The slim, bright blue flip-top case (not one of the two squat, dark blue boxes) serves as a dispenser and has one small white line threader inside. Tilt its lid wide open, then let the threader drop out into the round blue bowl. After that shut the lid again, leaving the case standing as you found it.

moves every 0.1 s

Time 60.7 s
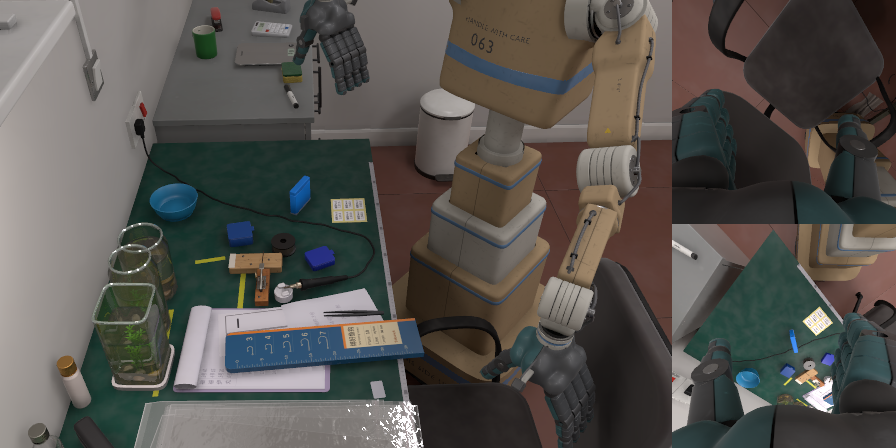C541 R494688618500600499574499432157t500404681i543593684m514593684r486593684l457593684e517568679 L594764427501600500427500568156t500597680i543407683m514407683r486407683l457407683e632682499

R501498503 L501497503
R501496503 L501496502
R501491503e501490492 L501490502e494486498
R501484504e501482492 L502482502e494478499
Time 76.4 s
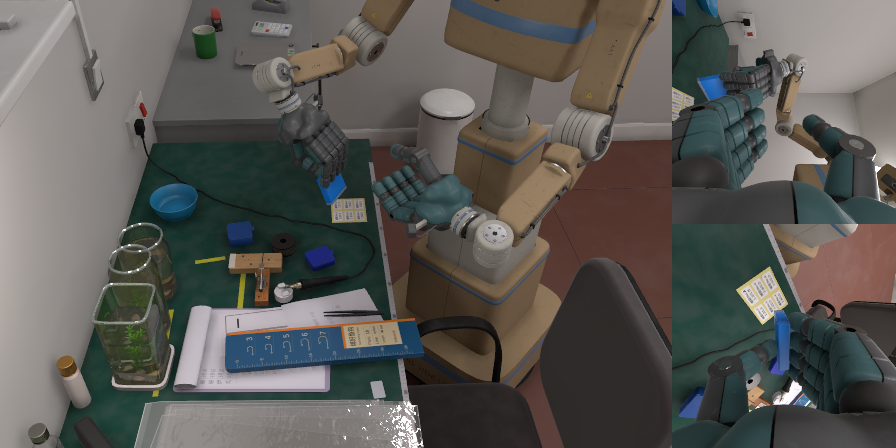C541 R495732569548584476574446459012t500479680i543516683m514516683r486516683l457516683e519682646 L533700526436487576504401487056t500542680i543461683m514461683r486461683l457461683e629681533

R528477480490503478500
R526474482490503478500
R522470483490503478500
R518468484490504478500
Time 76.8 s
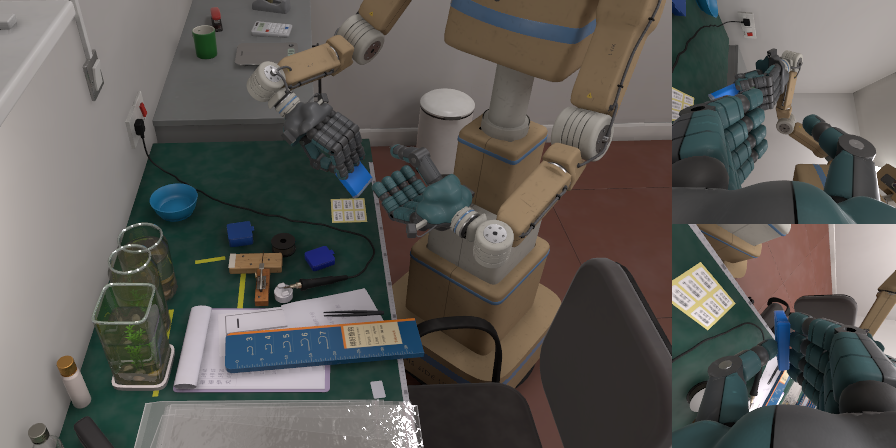C541 R505720560571560463550420466012t500479680i543516683m514516683r486516683l457516683e517680645 L533701526436487576504401487056t500542680i543461683m514461683r486461683l457461683e629681533

R514464484490504478500
R511462486490504478500
R507460488490504478500
R504461490491504479500
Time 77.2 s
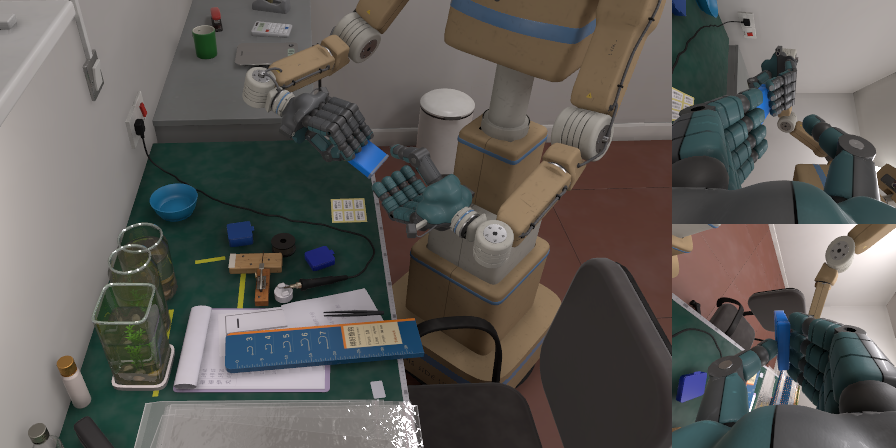C541 R509706555582532452523406476012t500479680i543516683m514516683r486516683l457516683e514678644 L533701526436487576504401487056t500542680i543461683m514461683r486461683l457461683e629681533

R501466492492504483500
R499474495494503487500
R500485498497501493500
hold
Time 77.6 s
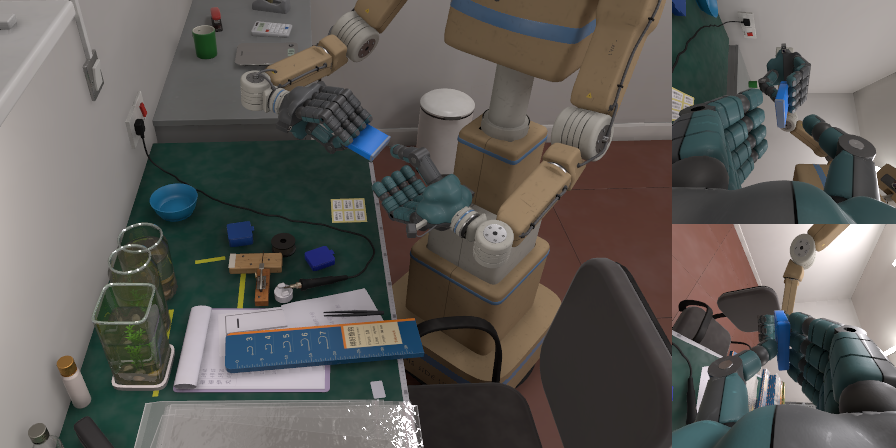C541 R508694552584511447503401484012t500479680i543516683m514516683r486516683l457516683e513677643 L533701526436487576504401487056t500542680i543461683m514461683r486461683l457461683e629681533

hold
hold
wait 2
R503499500
hold
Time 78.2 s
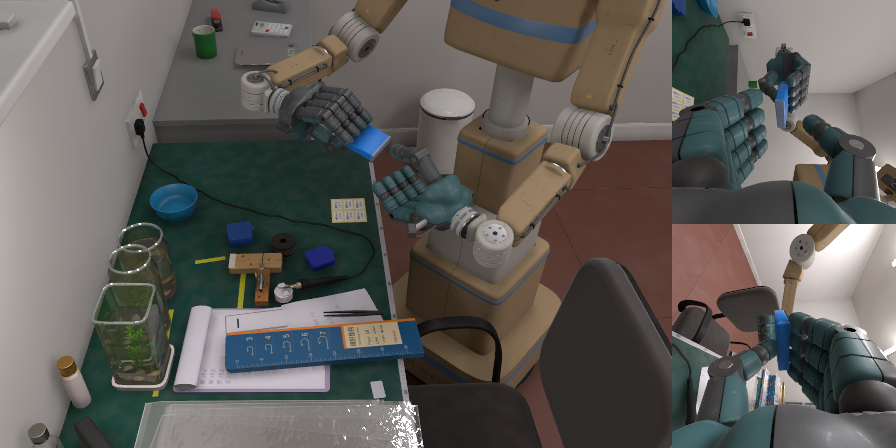C541 R508695552584511447503401484012t500479680i543516683m514516683r486516683l457516683e513678643 L533701526436487576504401487056t500542680i543461683m514461683r486461683l457461683e629681533

hold
hold
hold
R501497501e497501496 Le495500496
Re497504497 L502497501e497504496
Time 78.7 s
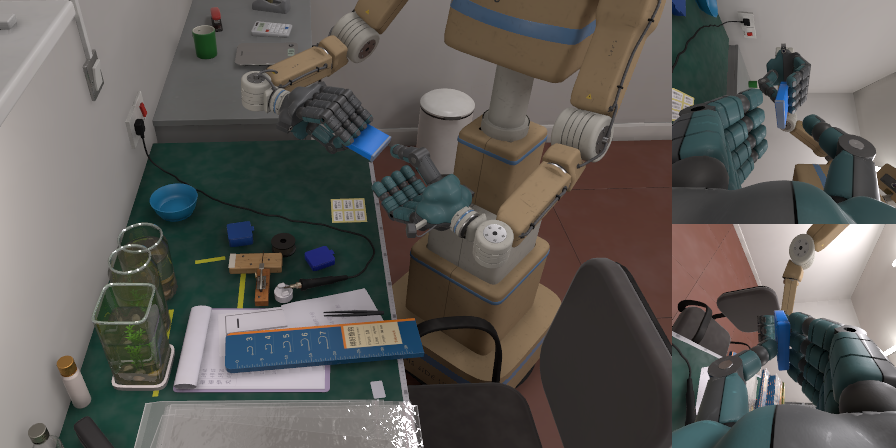C541 R508695552584511447503401484012t500479680i543516683m514516683r486516683l457516683e513678643 L533701526436487576504401487056t500542680i543461683m514461683r486461683l457461683e629682533

Re497507498 Le499508497
Re496509498 L502497501500500501500e499511497
Re496512498 Le499514497
R502497500e496513498 Le500516497
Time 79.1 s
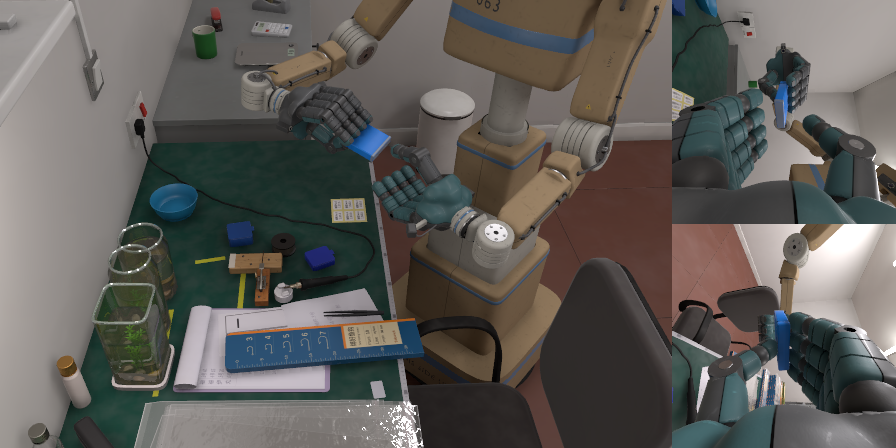C541 R508695552584511447503401484012t500479680i543516683m514516683r486516683l457516683e513683645 L533700526436487576505401487056t500542680i543461683m514461683r486461683l457461683e631688534

R502497500e495515498 Le500517497
Re495516498 Le500518497
Re494516498 Le500519497
Re494516498 Le500519496
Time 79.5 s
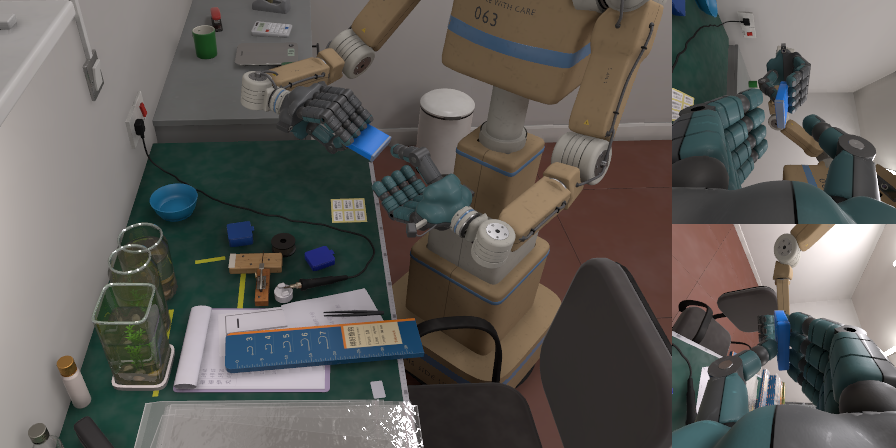C541 R509694552584511447503401484012t500479680i543516683m514516683r486516683l457516683e511691646 L533700526436487576505401487056t500542680i543461683m514461683r486461683l457461683e633698534

Re494516498 Le499518496
Re494515498 Le499517495
Re494514497 Le498517495
R501499500e494513497 Le498515495
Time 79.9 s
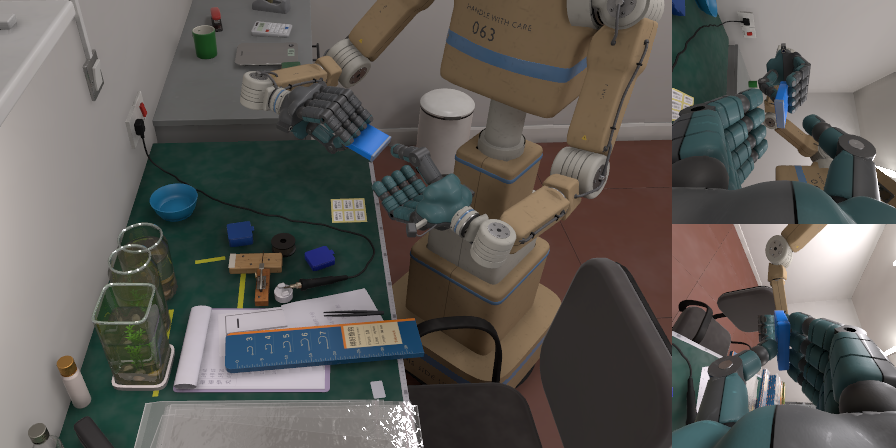C541 R509694552584511447503401484012t500479680i543516683m514516683r486516683l457516683e509698647 L533700526436487576505401487056t500542680i543461683m514461683r486461683l457461683e634707534

Re494511497 Le498513495
Re495509496 Le497510495
Re496507496 Le497508495
L502499501
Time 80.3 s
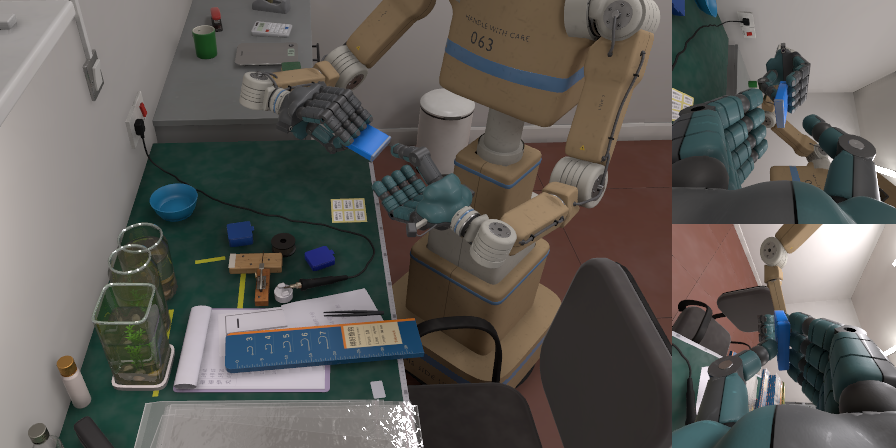C541 R508694552584511447503401484012t500479680i543516683m514516683r486516683l457516683e507703648 L533700526436487576505401487056t500542680i543461683m514461683r486461683l457461683e635713533

Re498503496 Le496502497
R502499501
hold
hold
hold
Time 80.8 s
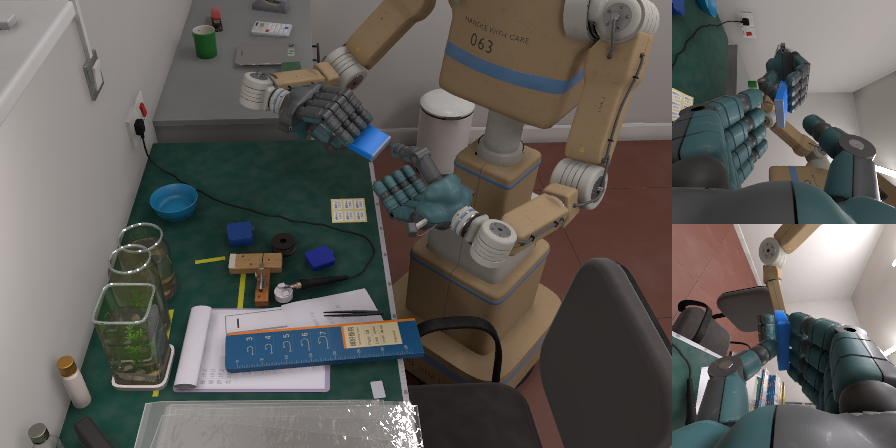C541 R509694552584511447503401484012t500479680i543516683m514516683r486516683l457516683e506704648 L533700526436487576505401487056t500542680i543461683m514461683r486461683l457461683e635714533

L496499506t500497500i500503500m500503500r500503500l500503500
L491498512500501501500t500495500i500508500m500508500r500508500l500508500
L486498517i500510500m500510500r500510500l500510500
L484498519500500501500t500495500i500504500m500504500r500504500l500504500
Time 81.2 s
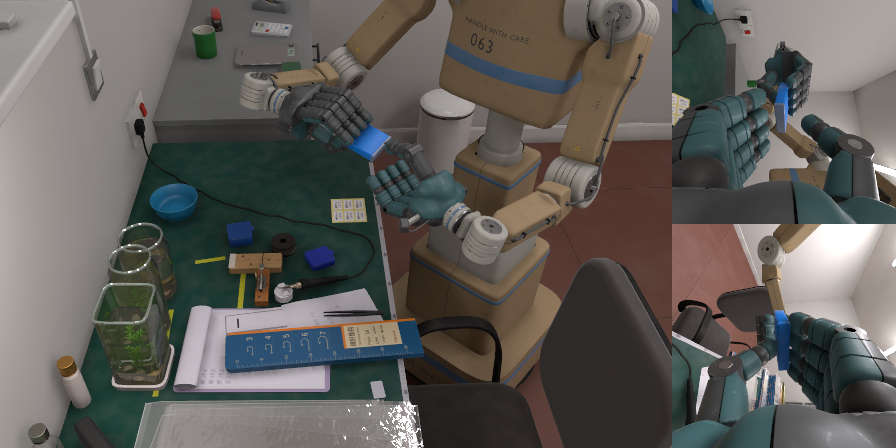C541 R509695552584511448503401484012t500479680i543516683m514516683r486516683l457516683e506704648 L529700530437486576506401487046t500539680i543467683m514467683r486467683l457467683e632715536

L485497519t500495500i500504500m500504500r500504500l500504500
L488497516500500501500t500495500
L491497513t500498499i500501500m500501500r500501500l500501500
Rt500520492m500490496r500490496 L493497510t500493498i500503500m500503500r500503500l500503500
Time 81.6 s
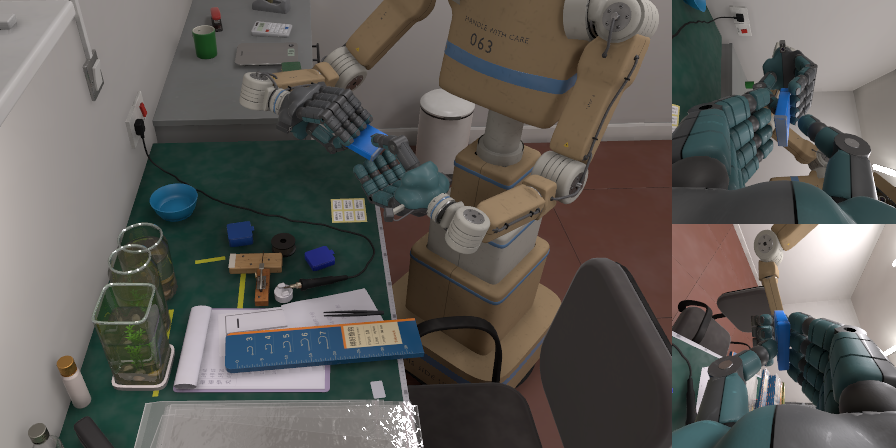C541 R509695552584511448503401484012t500479680i543516683m514516683r486516683l457516683e507704648 L522700538437485576507401487039t500535680i543470683m514470683r486470683l457470683e627716541

L495497508t500498500i500500501m500500501r500500501l500500501
L496497506t500494499i500502500m500502500r500502500l500502500
L499498504t500500501i500499500m500499500r500499500l500499500
hold
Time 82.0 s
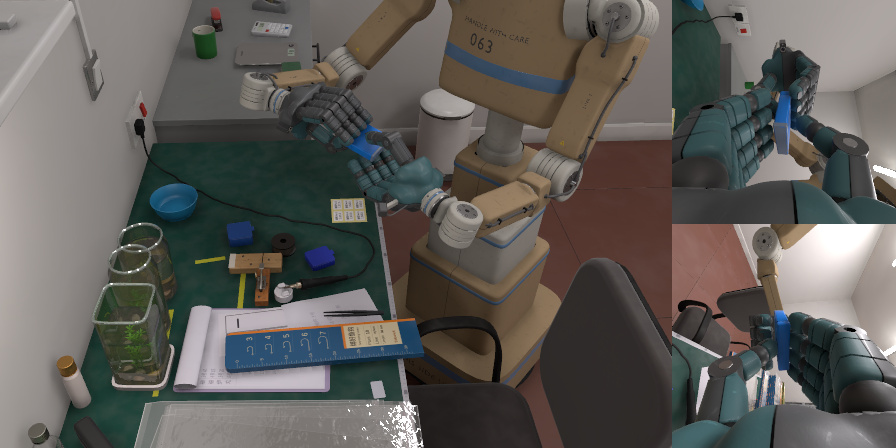C541 R509695552584511448503401484012t500479680i543516683m514516683r486516683l457516683e507704648 L520699540437485576507401487034t500531679i543471683m514471683r486471683l457471683e625716543

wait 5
L501499500
hold
hold
hold
Lt500495500i500505500m500505500r500505500l500505500
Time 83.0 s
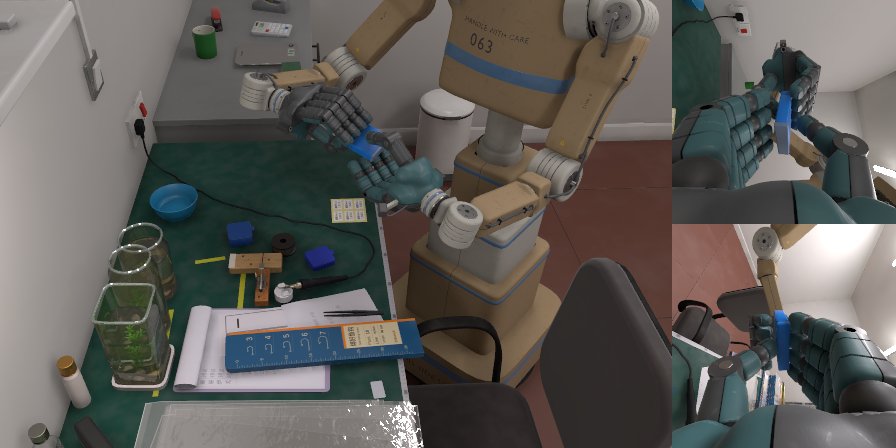C541 R509695552584511448503401484012t500479680i543516683m514516683r486516683l457516683e507704648 L520699540437485576507401487036t500532680i543470683m514470683r486470683l457470683e625716543

hold
Lt500495500
Lt500495500i500505500m500505500r500505500l500505500
Lt500495500i500505500m500505500r500505500l500505500
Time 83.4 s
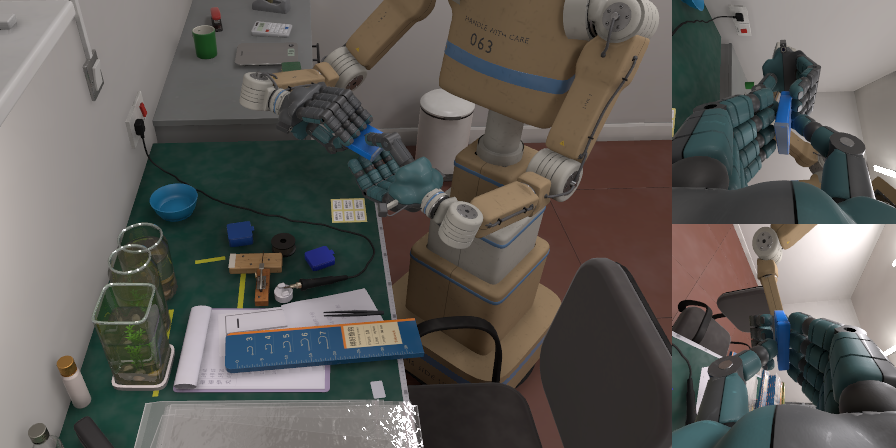C541 R509695552584511448503401484012t500479680i543516683m514516683r486516683l457516683e507704648 L520699540437485576507401487026t500527680i543476683m514476683r486476683l457476683e625716543

Lt500495500
Lt500495500i500505500m500505500r500505500l500505500
Lt500495500i500505500m500505500r500505500l500505500
Lt500495500i500505500m500505500r500505500l500505500
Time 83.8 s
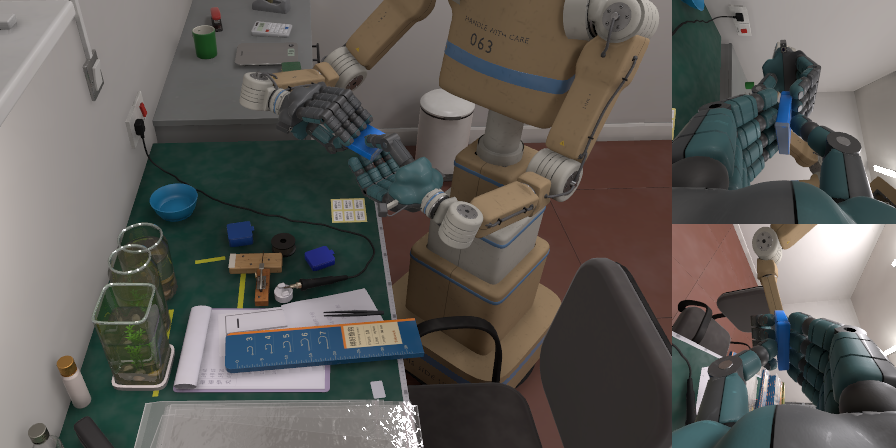C541 R509695552584511448503401484012t500479680i543516683m514516683r486516683l457516683e507704648 L520699540437485576507401487016t500523680i543481683m514481683r486481683l457481683e625716543

Lt500501500i500505500m500499500r500499500l500499500
Li500505500
Li500506500
Li500506500
Lt500499500
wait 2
Li500502500
Lt500492497i500504499m500504499r500504499l500504499
Lt500484493i500508497m500508497r500508497l500508497
Lt500478490i500511496m500511496r500511496l500511496
Lt500480491
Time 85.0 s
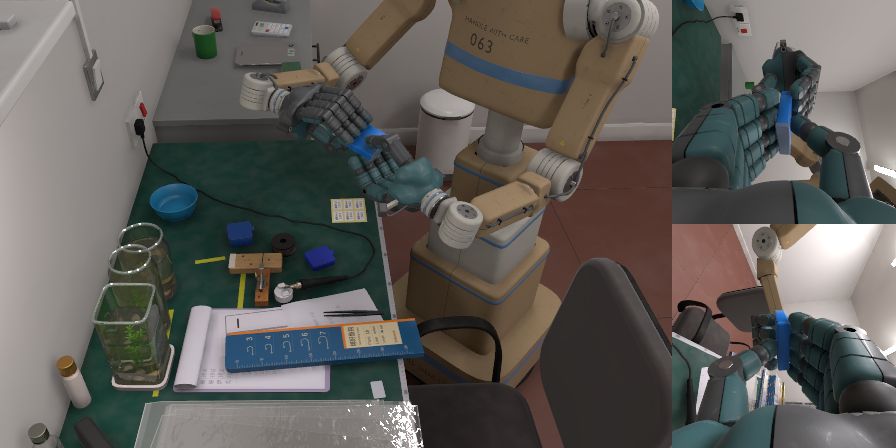C541 R509695552584511447503401484012t500479680i543516683m514516683r486516683l457516683e507704648 L520699540437486576507401487012t500521679i543483683m514483683r486483683l457483683e625716543

hold
R501499501499501499500 L502499500501500502500
R501501501497501496500 L502501500503499505500
R500502502495501494500 L502503501505499508500
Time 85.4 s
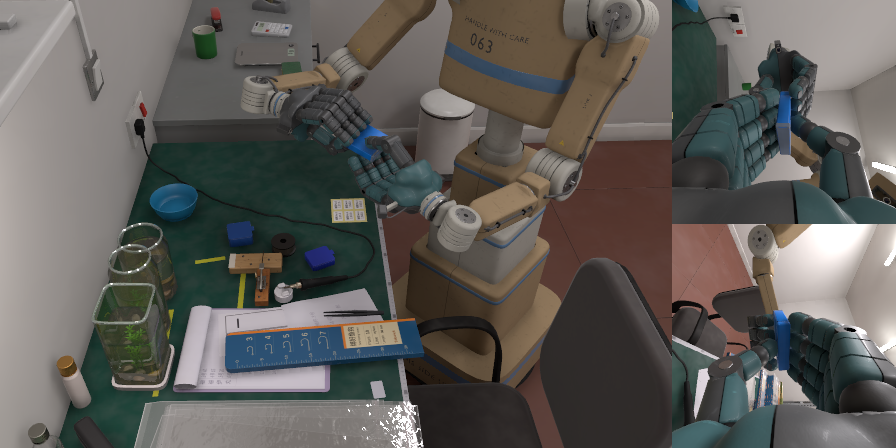C541 R509695552584506447498401487012t500479680i543516683m514516683r486516683l457516683e507705648 L520700540437480575512402485012t500521679i543483683m514483683r486483683l457483683e625716544

R499503502494501492500 L502505501507499511500
R499503502494501490500 L502506501508498512500
R499502502494502489500 L502506501509498513500
R499501503493502489500 L501506501509498514500
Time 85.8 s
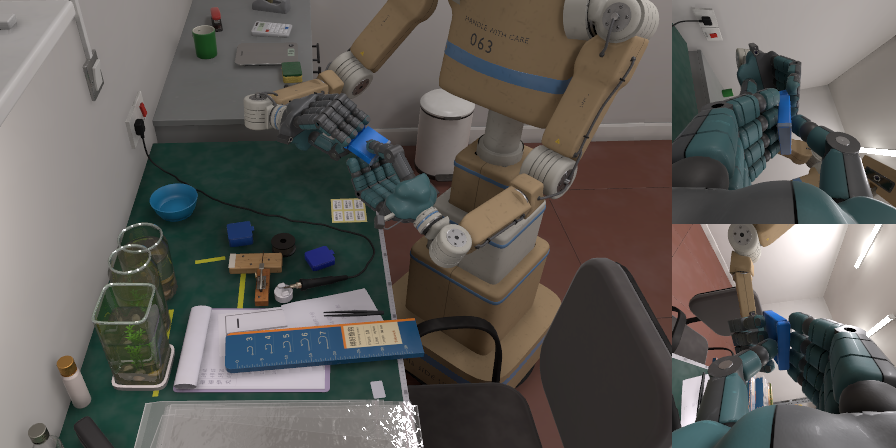C541 R508696553583488445484401497012t500479680i543517683m514517683r486517683l457517683e511707648 L519703541441460570530408473012t500521680i543484683m514484683r486484683l457484683e623716547

R499502503493502489500 L500505502508498514500
R500501502494502489500 L500505502508498513500
R500501502494501489500 L500505502508499513500
R500500502495501492500 L500503502506499510500
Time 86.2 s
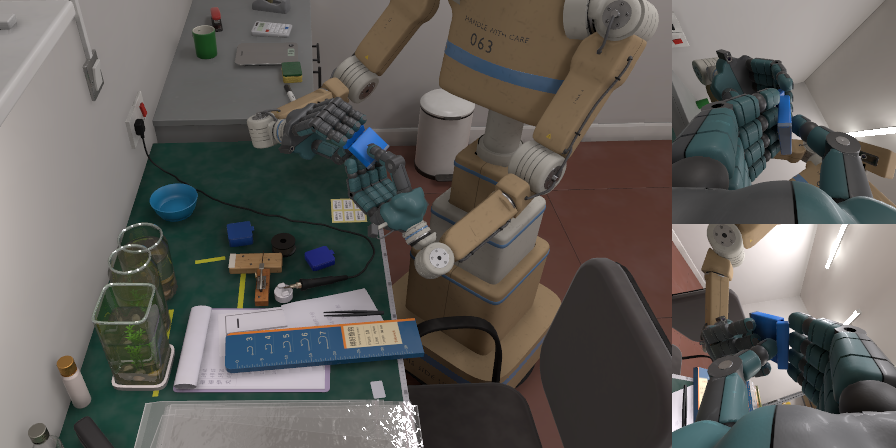C541 R507697553578470446469405507013t500478680i543516683m514516683r486517683l457516683e515710647 L519706542449442563547420464012t500521680i543484683m514484683r486484683l457484683e615713546

hold
hold
R503497500
hold
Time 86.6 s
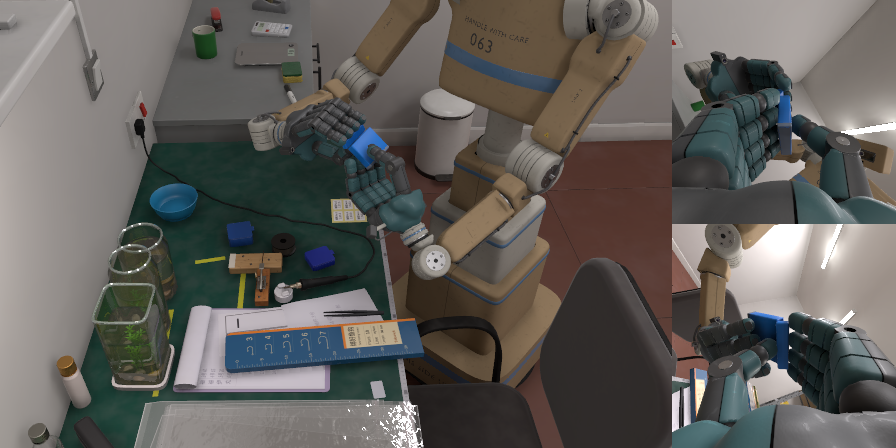C541 R507697554578469445468406508013t500478680i543516683m514516683r486516683l457516683e515711647 L519706542450440563548421463012t500522680i543484683m514484683r486484683l457484683e613711545

Rt500511496i500495498m500495498r500495498l500495498
Rt500499500i500501500m500501500r500501500l500501500
hold
Rt500499500i500502500m500502500r500502500l500502500
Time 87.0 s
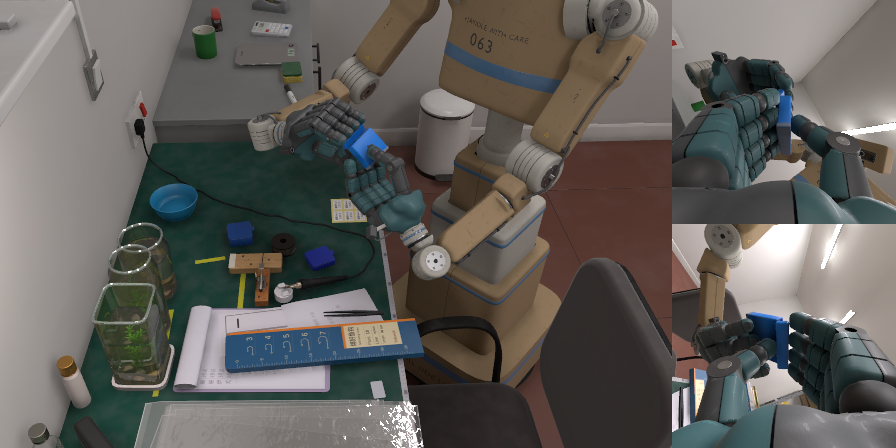C541 R507697553578469446468406508016t500476681i543518684m514518684r486518684l457518684e515711647 L518706542450440563548421463012t500521679i543484683m514484683r486484683l457484683e613711545

Rt500498500i500502500m500502500r500502500l500502500
Rt500497500i500503500m500503500r500503500l500503500
Rt500491500i500509500m500509500r500510500l500509500
Rt500487500i500514500m500514500r500514500l500514500
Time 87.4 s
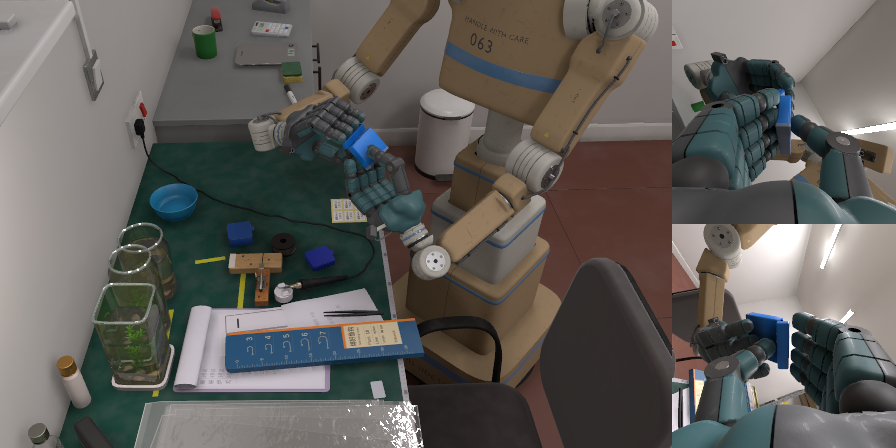C541 R507697553578468446467406508027t500471681i543524684m514524684r486524684l457524684e515711647 L518706542450440562549421463012t500521679i543484683m514484683r486484683l457484683e613711545

Rt500483500i500516500m500516500r500516500l500516500
Rt500488500i500513500m500513500r500513500l500513500
hold
Rt500494500
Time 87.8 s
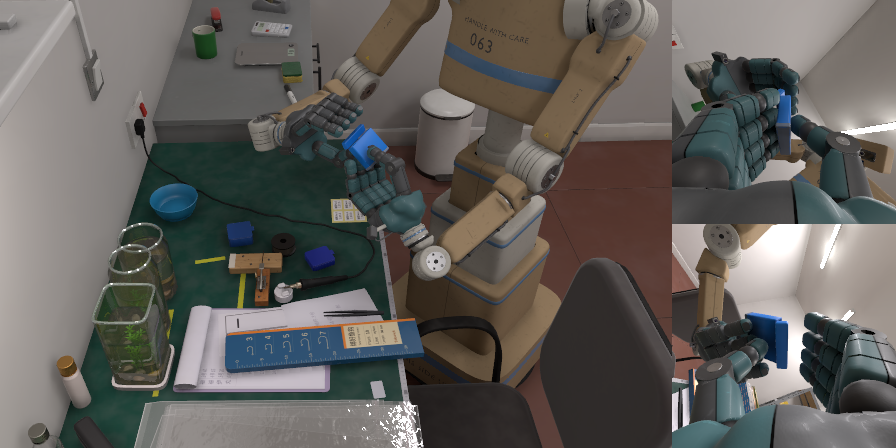C541 R507697553578468446467406508051t500462681i543538684m514538684r486538684l457538684e515711647 L519706542450440563548421463012t500521679i543484683m514484683r486484683l457484683e613711545

Rt500494500
Rt500493500
Rt500493500
Rt500492500
R503499500501500502500 L502495501499500499500
R504499500503499505500t500492500 L502493500497500495500
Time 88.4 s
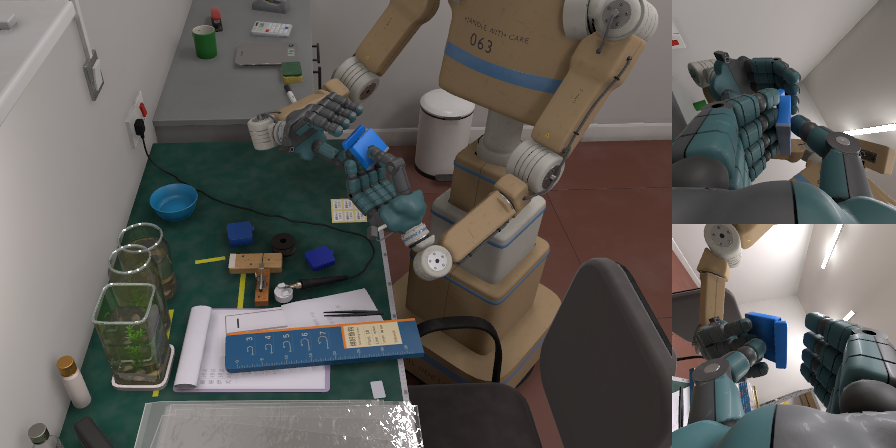C541 R507697553578471445469405507056t500458680i543539684m514539684r486539684l457539684e515710647 L519706542449442564547419464012t500521679i543484683m514484683r486484683l457484683e614712545

R505499500505499508500 L503491499495501492500
R505496499505499510500 L504491499493502489500
R504497500506498511500t500501501 L505491498492502487500
R502497501507498512500t500504501 L505491498492501487500
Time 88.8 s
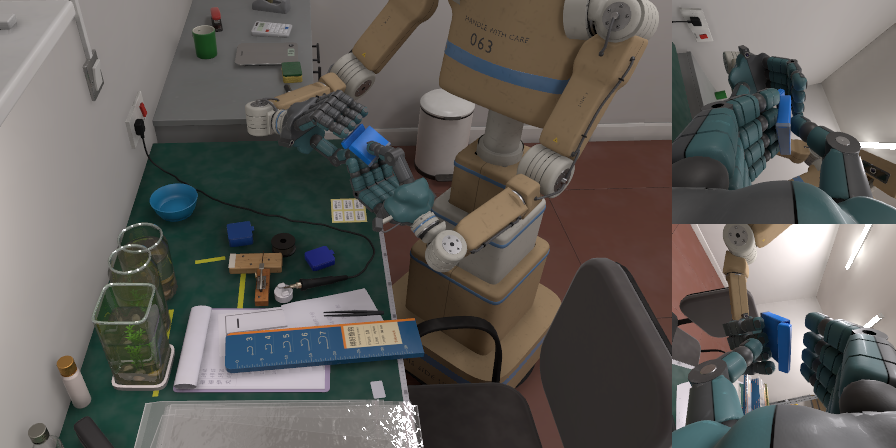C541 R508697553583488446484401497060t500454680i543539684m514539684r486539684l457539684e512709648 L520703541442460571530408473012t500521679i543484683m514484683r486484683l457484683e621715546

R500498501507499512500 L504490498492501487500
R499500502507499511500t500503500 L503490499492501487500
R498502503506499510500 L502491499493501489500
R498505504504499508500 L502493500495501492500
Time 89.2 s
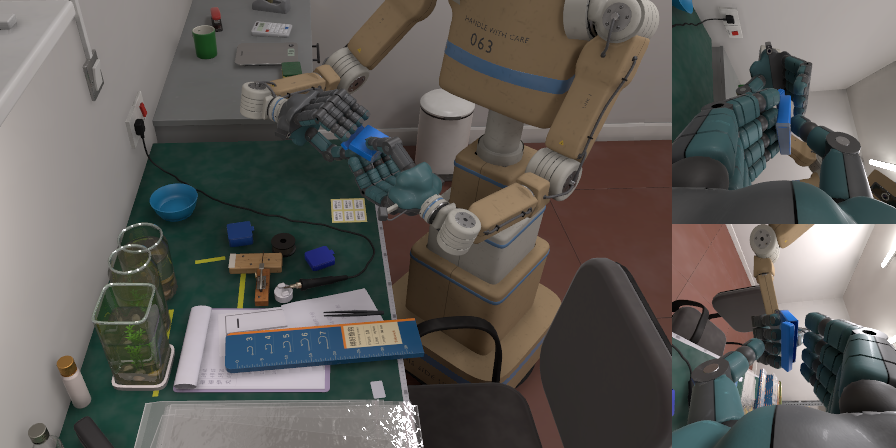C541 R507699554584507446500401487057t500457681i543539684m514539684r486539684l457539684e508705649 L520700540437480575512402484012t500521679i543484683m514484683r486484683l457484683e625716545

R498507504503499505500 L502494500497501494500
R499508504502499503500 L502496500498501497500
R499509504 L502497500499501499500
R498509504500500501500
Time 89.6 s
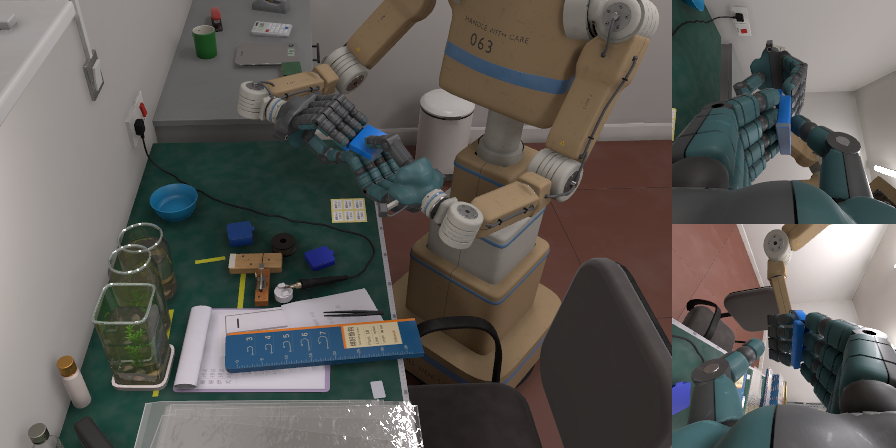C541 R506703556584511448504401485057t500457680i543539684m514539684r486539684l457539684e507705650 L520699540437485576507401487012t500521679i543484683m514484683r486484683l457484683e625716543

R498507503 L502497501500500500500
R499505503
R500503502
R501501501
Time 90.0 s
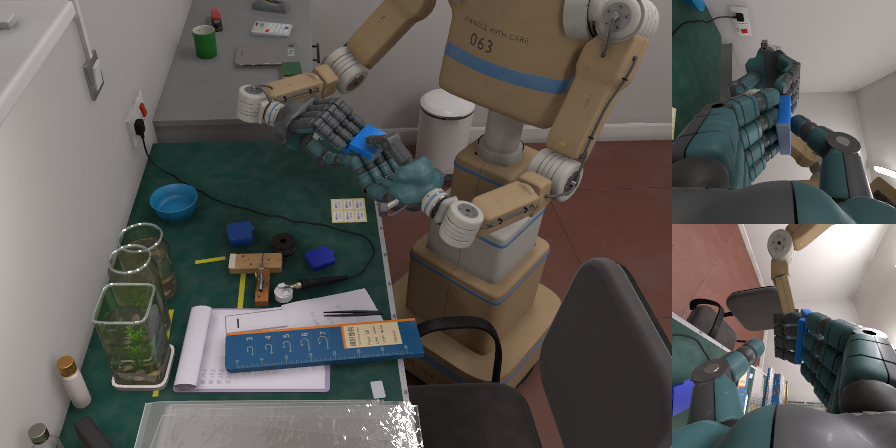C541 R504706557584511447504401485057t500457680i543540684m514540684r486540684l457540684e507705650 L520699540437486576507401487012t500521679i543484683m514484683r486484683l457484683e625716543

L501498500
hold
hold
Rm500499500r500499500
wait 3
R503492500500503501500
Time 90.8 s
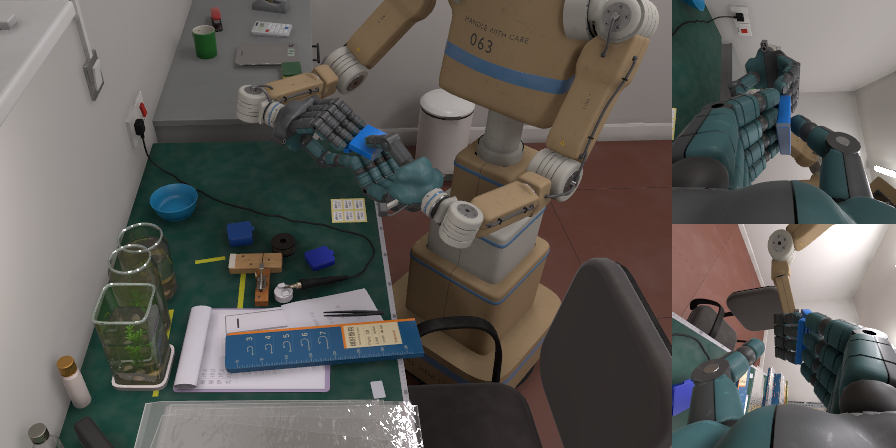C541 R504706557584512447504401485057t500457680i543540684m514540684r486540684l457540684e507705650 L520699540437486576507401487012t500521679i543484683m514484683r486484683l457484683e625716543

R504485500500506502500
R506479500499508502500
R507477500499511503500 L502498501
R509484501498514503500
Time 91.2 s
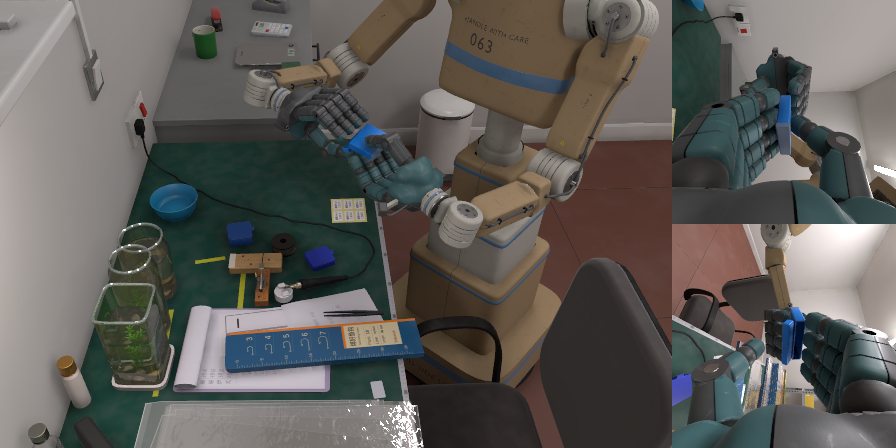C541 R506699556577514437506401485057t500457680i543539684m514539684r486539684l457539684e508706660 L520699540437485576507401487012t500521679i543484683m514483683r486484683l457484683e625716543

R510492502497515503500
R511497502497516503500
R512499502497516503500
R513500502497516503500
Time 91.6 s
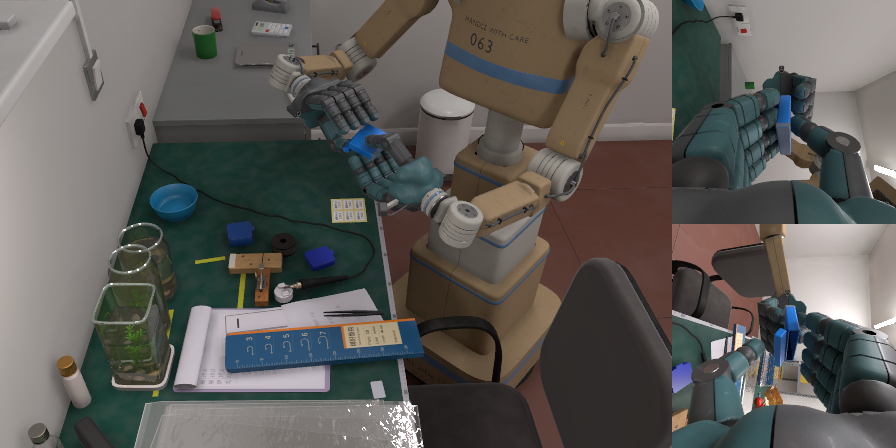C541 R510697557559515421508401486057t500457680i543539684m514539684r486539684l457539684e516709675 L520699540437485576507401487012t500521679i543484683m514483683r486484683l457484683e625716543

R512500502497516503500
R512500502497516503500
R513500502498515504500
R513498500498514504500
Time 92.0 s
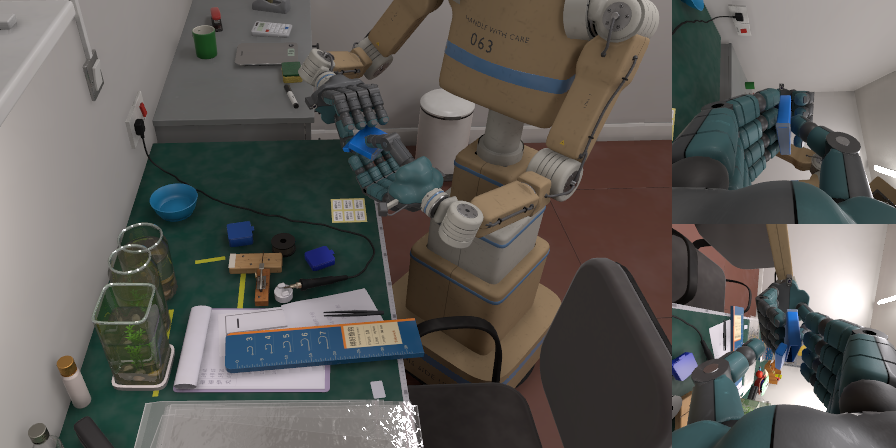C541 R515697557537515408510401488057t500457680i543539684m514539684r486539684l457539684e529713686 L520699540437485576507401487012t500521679i543484683m514483683r486484683l457484683e625716543

R512495498498513503500
R509494497498509502500
R506494497499505501500
R503496498
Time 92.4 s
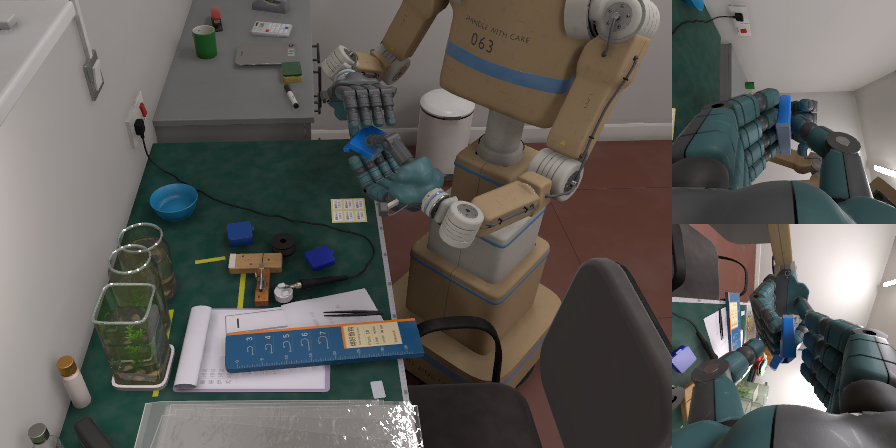C541 R518696556523514404511401489057t500457680i543539684m514539684r486539684l457539684e540718686 L520699540437485576507401487012t500521679i543484683m514483683r486484683l457484683e625716543

hold
hold
hold
Rt500503500i500497500m500497500r500497500l500497500
Rt500505500i500495500m500495500r500495500l500495500
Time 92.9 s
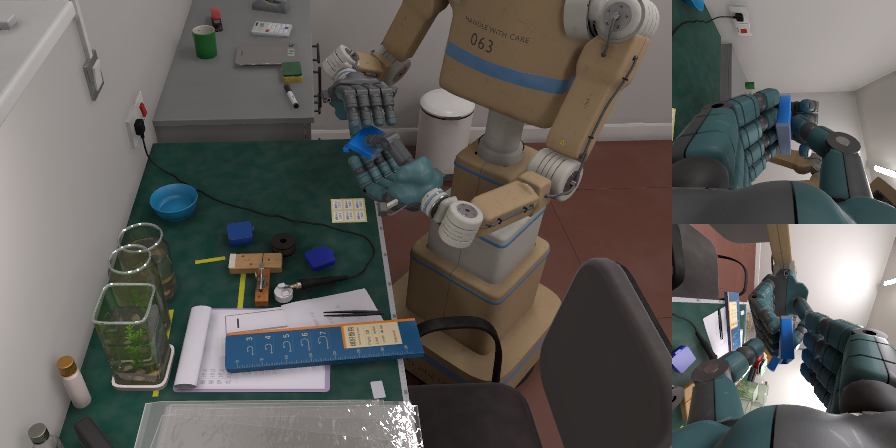C541 R518695556522514404511401489057t500457680i543539684m514539684r486539684l457539684e541718686 L520699540437486576507401487012t500521679i543484683m514483683r486484683l457484683e625716543

Rt500505500i500495500m500495500r500495500l500495500
Rt500505500i500495500m500495500r500495500l500495500
Rt500505500i500495500m500495500r500495500l500495500
Rt500505500i500495500m500495500r500495500l500495500
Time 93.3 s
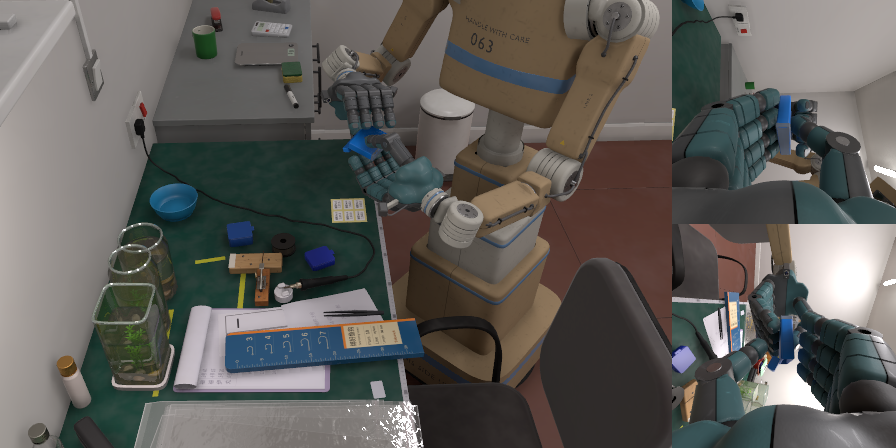C541 R518695556522514404511401489046t500461681i543534684m514534684r486534684l457534684e540718686 L520699540437485576507401487012t500521679i543484683m514483683r486484683l457484683e625716543

Rt500505500i500495500m500495500r500495500l500495500
Rt500505500i500495500m500495500r500495500l500495500
Rt500505500i500495500m500495500r500495500l500495500 Lt500481493
Rt500505500i500495500m500495500r500495500l500495500
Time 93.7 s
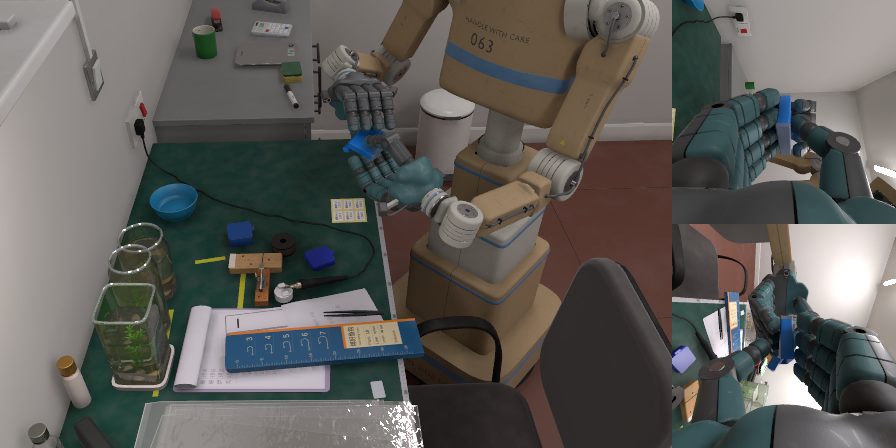C541 R518695556523514404511401489035t500466681i543528684m514528684r486528684l457528684e540718686 L520699540437485576507401487012t500521679i543484683m514483683r486484683l457484683e625716543

Rt500505500i500495500m500495500r500495500l500495500
Rt500505500i500495500m500495500r500495500l500495500
Rt500505500i500495500m500495500r500495500l500495500
Rt500505500i500495500m500501500r500495500l500495500
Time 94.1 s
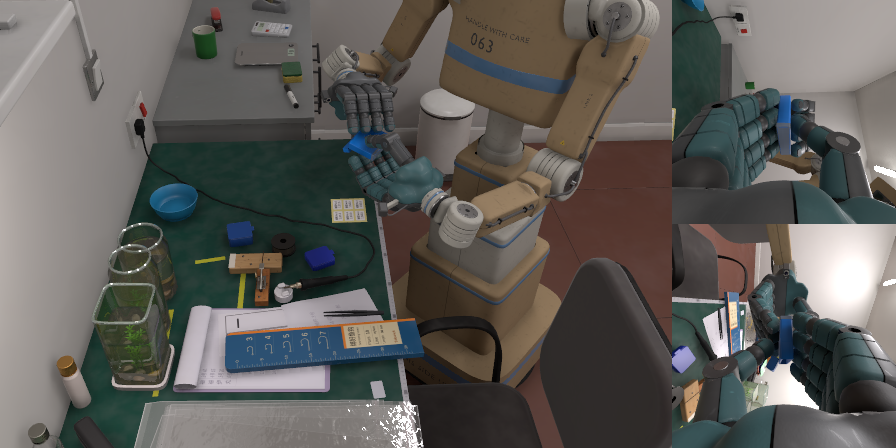C541 R518695556523514404511401489024t500472680i543521684m514521684r486521684l457521684e540718686 L520699540437486576507401487012t500521680i543484683m514484683r486484683l457484683e625716543

Rt500505500i500494500m500501500r500494500l500494500
Rt500505500i500494500r500494500l500494500
Rt500502500r500499500
Rt500500499i500493499l500493499
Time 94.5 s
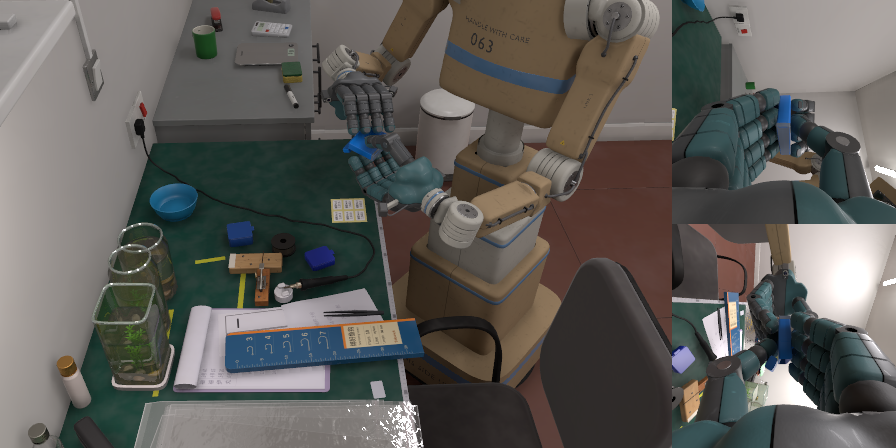C541 R518695556523513404511401489018t500476681i543519684m514519684r486519684l457519684e540718686 L520699540437486576507401487012t500521680i543484683m514483683r486484683l457484683e625716543

Rr500500499
hold
hold
hold
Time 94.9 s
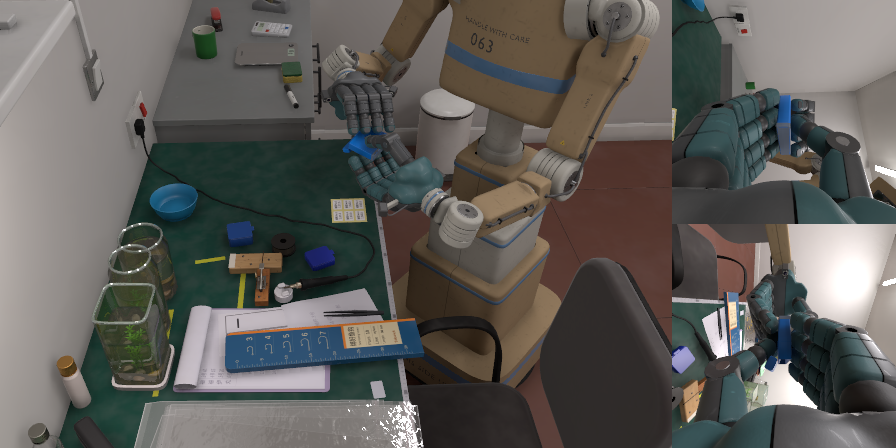C541 R518695556523513404511401489019t500475680i543519684m514519684r486519684l457519684e540718686 L520699540437486576507401487012t500521680i543484683m514483683r486483683l457484683e625716543

Rt500499500
hold
Rt500503499i500497499m500497499r500497499l500497499
Rt500512496i500493498m500494498r500494498l500493498
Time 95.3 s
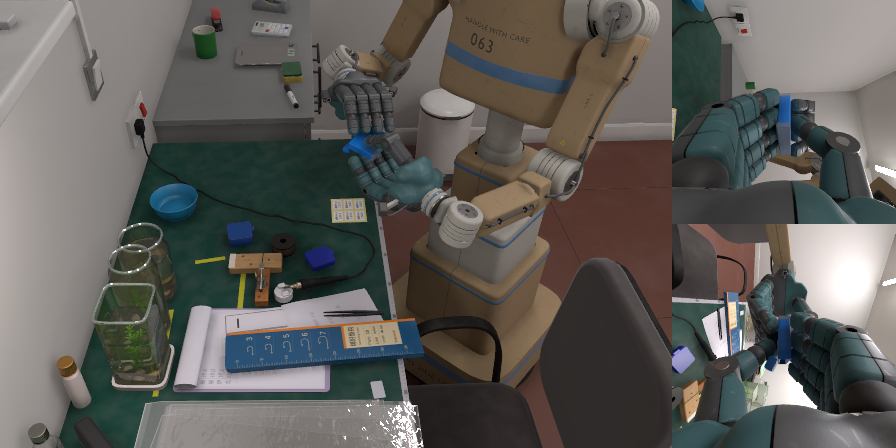C541 R518695556523513404511401489018t500475680i543519684m514519684r486519684l457519684e540718686 L520699540437486576507401487012t500521680i543484683m514483683r486483683l457484683e625716543

Rt500520492i500490496m500490496r500490496l500490496
Rt500520492i500490496m500490496r500490496l500490496
Ri500490496m500489496r500489496l500490496
hold
Rt500516494
Lt500483493m500511496r500511496l500511496
